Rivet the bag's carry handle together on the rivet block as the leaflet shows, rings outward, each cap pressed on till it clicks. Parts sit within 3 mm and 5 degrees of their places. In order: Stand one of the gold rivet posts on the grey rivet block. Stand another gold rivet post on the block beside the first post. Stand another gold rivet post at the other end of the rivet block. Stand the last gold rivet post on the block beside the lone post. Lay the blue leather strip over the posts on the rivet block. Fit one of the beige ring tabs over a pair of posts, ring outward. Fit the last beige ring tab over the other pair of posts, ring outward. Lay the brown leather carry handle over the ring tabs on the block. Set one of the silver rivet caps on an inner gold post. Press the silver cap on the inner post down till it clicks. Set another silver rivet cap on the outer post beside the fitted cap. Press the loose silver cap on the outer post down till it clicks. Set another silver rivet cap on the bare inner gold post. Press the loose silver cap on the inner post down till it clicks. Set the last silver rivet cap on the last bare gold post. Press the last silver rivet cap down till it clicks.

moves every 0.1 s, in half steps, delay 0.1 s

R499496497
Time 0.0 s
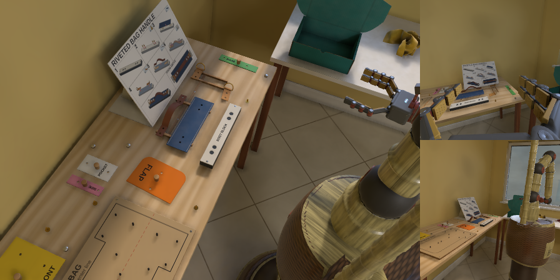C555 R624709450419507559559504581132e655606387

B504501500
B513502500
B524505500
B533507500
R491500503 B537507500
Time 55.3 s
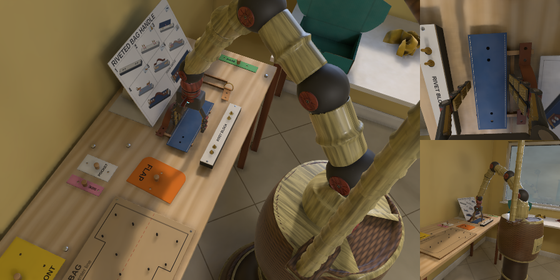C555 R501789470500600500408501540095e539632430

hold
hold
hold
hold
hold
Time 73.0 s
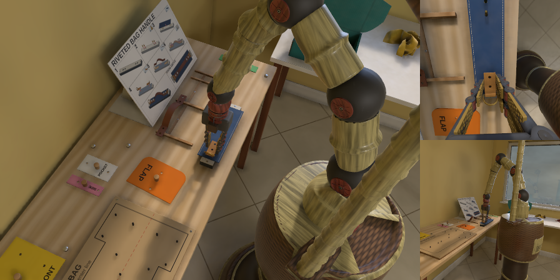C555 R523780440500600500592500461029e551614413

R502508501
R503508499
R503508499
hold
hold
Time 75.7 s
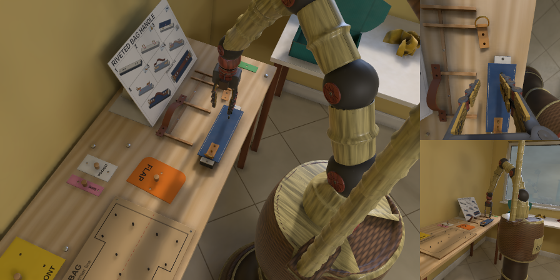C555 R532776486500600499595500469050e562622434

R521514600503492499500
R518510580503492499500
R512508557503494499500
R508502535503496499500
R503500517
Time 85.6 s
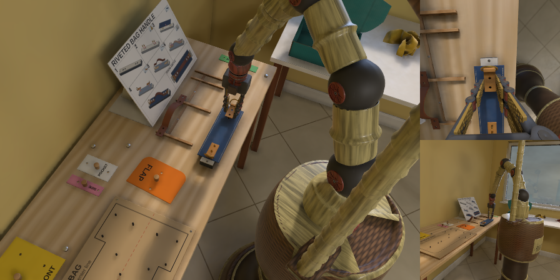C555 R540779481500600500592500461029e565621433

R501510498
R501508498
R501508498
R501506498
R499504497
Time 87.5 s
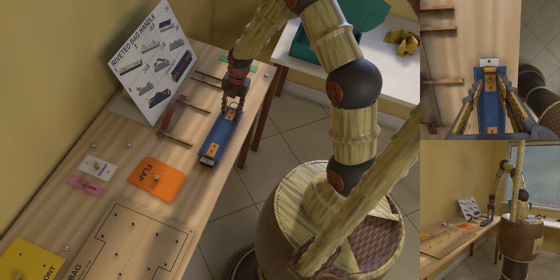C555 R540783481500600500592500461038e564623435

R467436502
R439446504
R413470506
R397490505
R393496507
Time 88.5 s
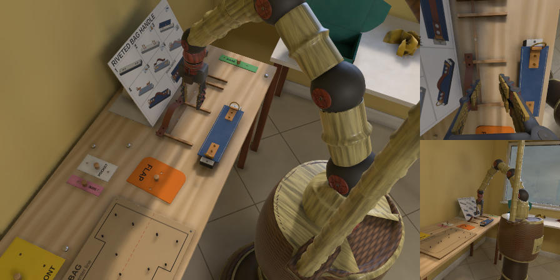C555 R503771484501600500592499461046e547626429

R439496504
R460496502
R477496501501502503500
R490496500
hold
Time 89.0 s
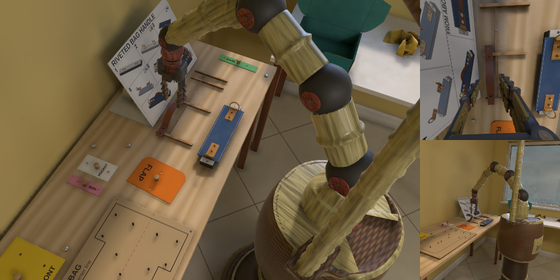C555 R484770485500600500592500460046e539632429

hold
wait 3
R504496501
hold
R504496501
hold
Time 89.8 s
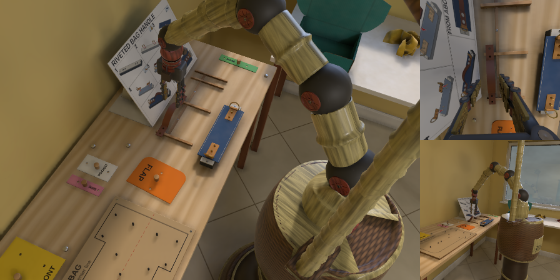C555 R484770485500600500592500460046e539632429

hold
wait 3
R506514502500500500492
R511534505
R512546504
R506540502
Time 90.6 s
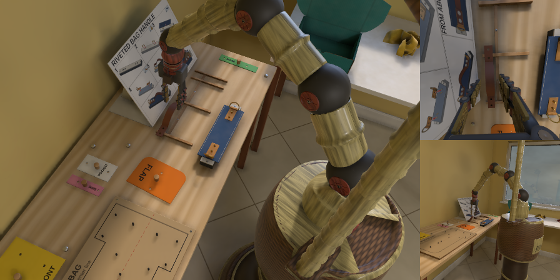C555 R485775486500600499592500460045e539634430

R503528499
R503514499
R503506499
hold
hold
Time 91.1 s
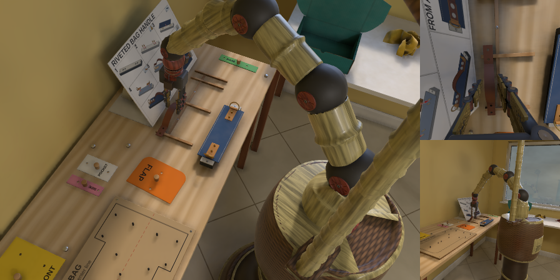C555 R485781486500600500592500460038e537638432

R503496499500498500476
hold
R503496499500500500500
hold
hold
hold
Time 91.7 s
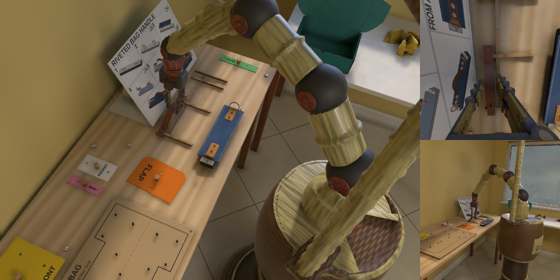C555 R486781486500600500592500460027e537639432

hold
hold
hold
hold
R504480498
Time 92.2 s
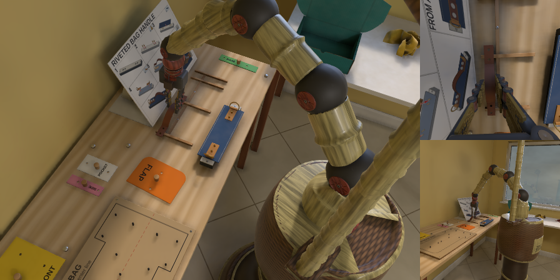C555 R486781486500600500592500460025e537639432

R508462496
R524446490
R550446481
R573462472
R589484466
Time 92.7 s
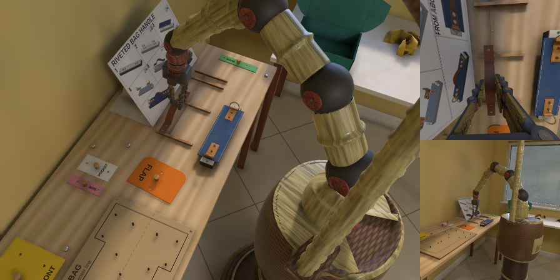C555 R490773484500600500592500460025e542630429

R594496462
R594496462
R590494465
R581496466
R565496472
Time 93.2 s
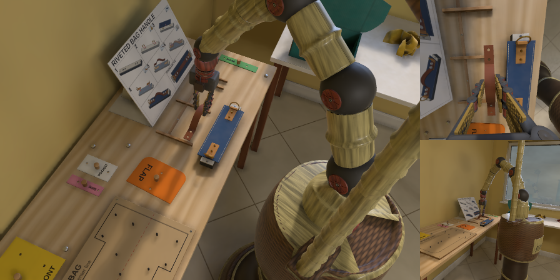C555 R514771475499600500592501460025e554619424

R547496481
R530496489
R517498492
hold
hold
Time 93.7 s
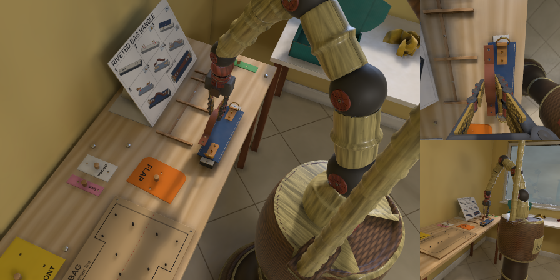C555 R525771470500600500592500460025e560616422

hold
hold
hold
R501496498
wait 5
R515500489
R528502480
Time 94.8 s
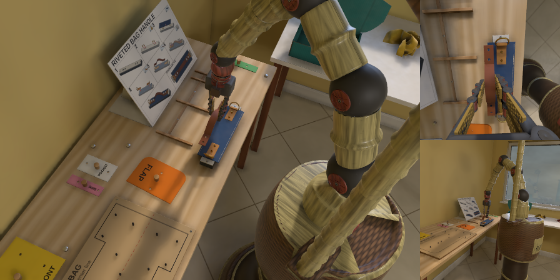C555 R525771470500600500592500460025e560616422

R536504476
R533502477
R525502481
R515500489
R508504496
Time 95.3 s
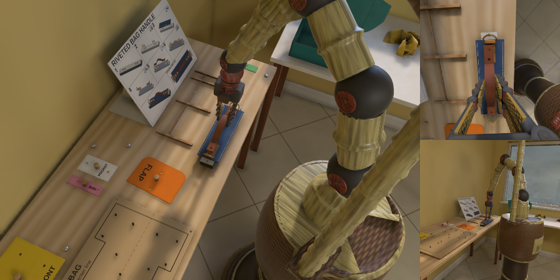C555 R532772465500600500592500460025e563614421

R504506498
R501508498
R501510498
R501512498
R503510499
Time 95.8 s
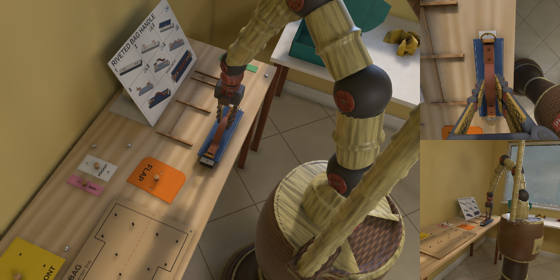C555 R533775464500600500592500460025e562615422

R503504499
R501500498
hold
hold
hold
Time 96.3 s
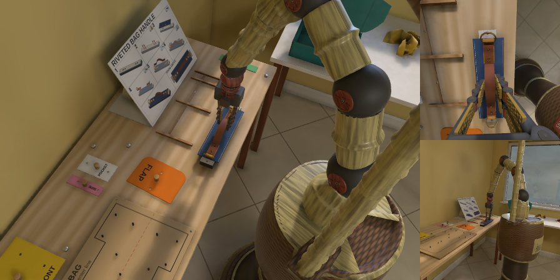C555 R533776464500600500592500460025e562616423

hold
R503498499500500500513
hold
hold
hold
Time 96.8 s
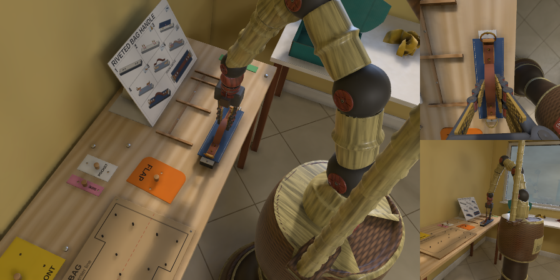C555 R533776464500600499592500460025e562616423

hold
R501496498
hold
hold
R501492498
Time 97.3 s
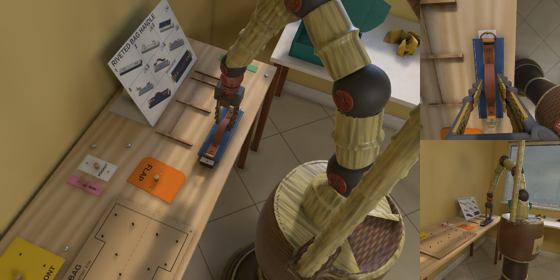C555 R533776464500600500592500460038e562616423

R500476500
R494460498500500500492
R467458492
R436468483500502500500
R410488479500504500500
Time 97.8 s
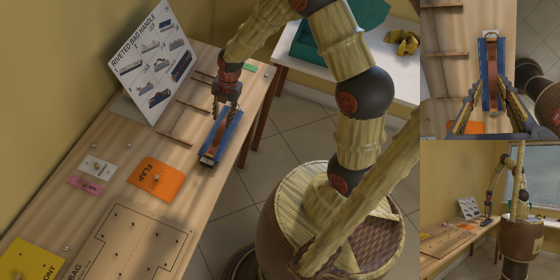C555 R530770464500600500592500460038e562613419

R396506475500506500500
R394514474499508502500
R394514474501510503500
R397512473501510503500
R397512473501510503500
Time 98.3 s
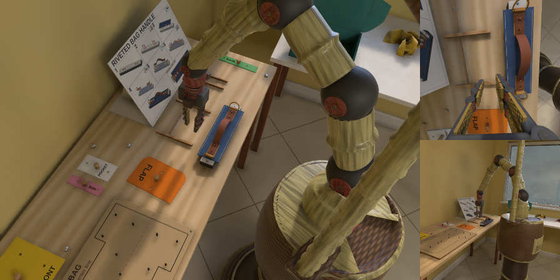C555 R504771458501600500589499455030e548618415

R396514475499510502500
R396514475499510502500
R396514475501510503500
R398512476501510503500
R398512476499510504500
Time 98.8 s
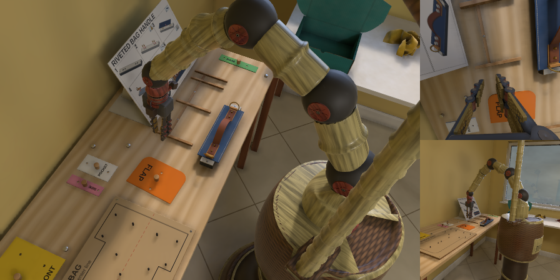C555 R473776450501600500584499446030e532628412

R398514476499510504500
R400516475499512502500
R407514477499512502500
R428512482501508503500
R450508488501506503500
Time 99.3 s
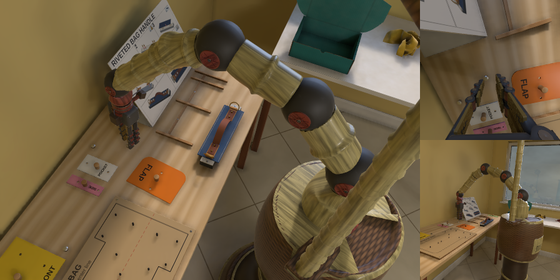C555 R446781444501600500578499438030e517641408

R471502492501504503500
R486500495
R496496499499502502500
Re488506506
hold
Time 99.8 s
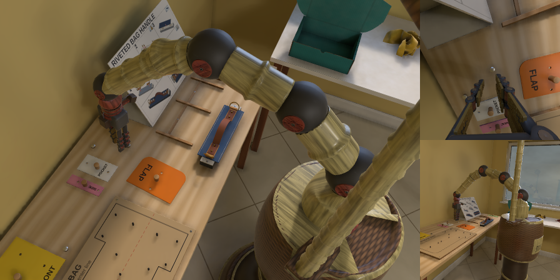C555 R440782442500600499576499436030e513646407

hold
hold
hold
hold
hold
R504496501
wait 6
R516506509502500501494
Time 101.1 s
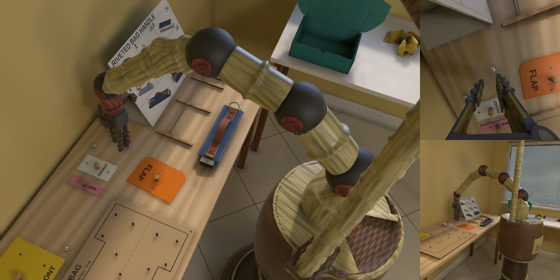C555 R440782442500600499576499436030e513646408

R530516516
R534526518500500500500
R526526515
R516522509
R508512503
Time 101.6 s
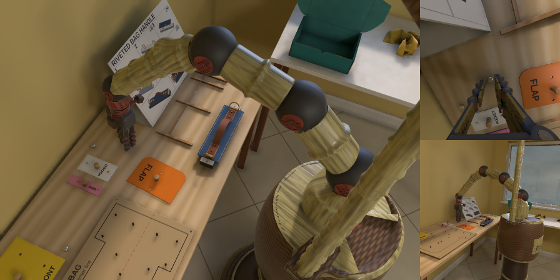C555 R445786446500600500576500436024e514647410

hold
R503498499
R503496499500500500483
hold
hold
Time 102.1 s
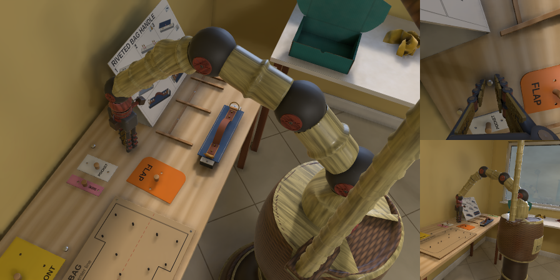C555 R446789446500600500576500436024e514648411

hold
hold
hold
hold
hold
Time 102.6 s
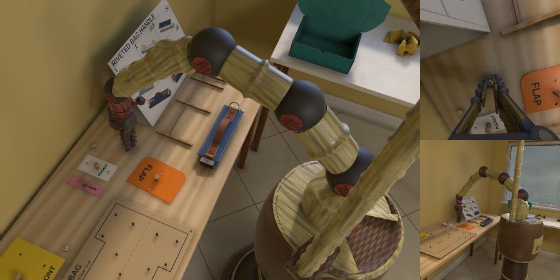C555 R446789446500600500576500436013e514648411

hold
hold
R504478501
R510458500
R527440499
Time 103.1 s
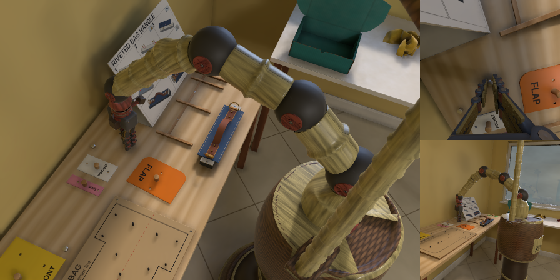C555 R446787446500600500576500436012e514647411

R551436496
R577448497500502500500
R595470495
R605484495498502499500
R605488495
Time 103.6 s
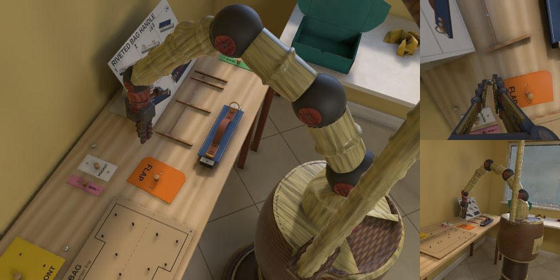C555 R461776446499600500576501435012e525632409

R605486495499502497500
R607486493499504497500
R607486493
R605488495500502500500
R605488495501502498500
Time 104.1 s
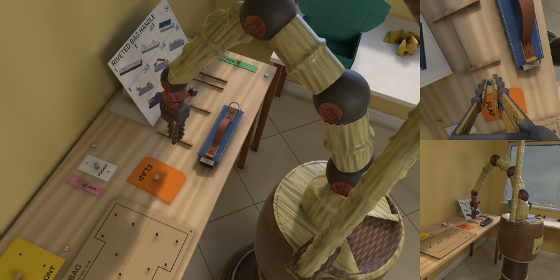C555 R491773444500600500574500433012e539620409

R605486495
R601490494499504497500
R593494496
R573506497498504499500
R550512498
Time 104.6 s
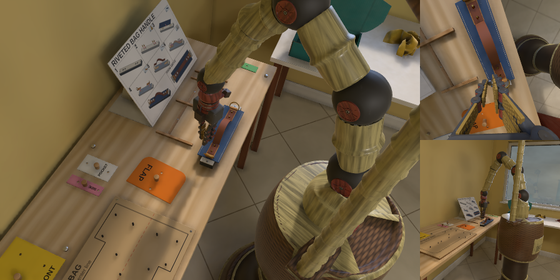C555 R517772443500600500572500431012e553612409

R530512499501502498500
R517506500
R508502498
hold
hold
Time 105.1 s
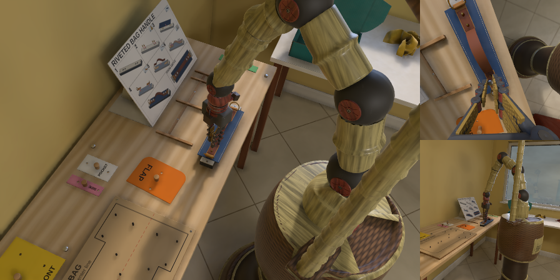C555 R522775443500600500572500430012e555612410

hold
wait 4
R508506503
R513514506
R513514506
R511508505
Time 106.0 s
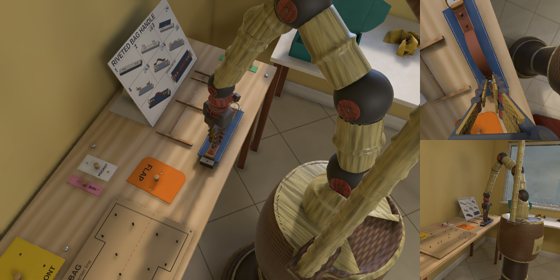C555 R524777443500600500571500430012e555613412

R507508500
R506508499
R503510499
R502512501
R503508499
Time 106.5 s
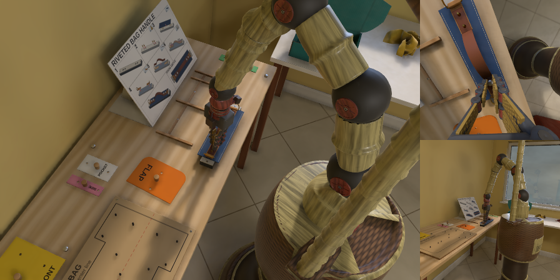C555 R524780444500600500572500430012e554615414

hold
R503506499
hold
hold
R503498499
